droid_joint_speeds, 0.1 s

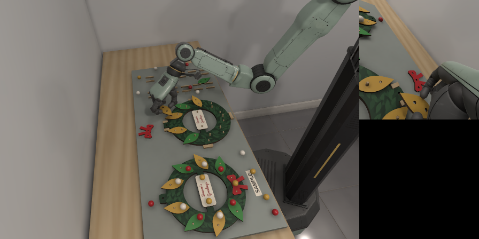R joints -12 19 98 25 -87 -39, 613 221 924, 2 2 -100, 55 83 2, 18, tips 22 31 128, 23 82 130, 8 54 78, -14 50 70. Torso joints 688. Base. Camera 310 901 1636, 23 -65 -72, -95 -30 -3

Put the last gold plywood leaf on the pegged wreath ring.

[-0.47, -0.54, 0.78, -0.79, 0.10, 1.26, 0.98, 0.000, 0.000, 0.000, 0.000, 0.000, 0.000, 0.000, 0.000, 0.000, 0.000, 0.000, 0.000, 0.000, 0.000, 0.000, 0.00]
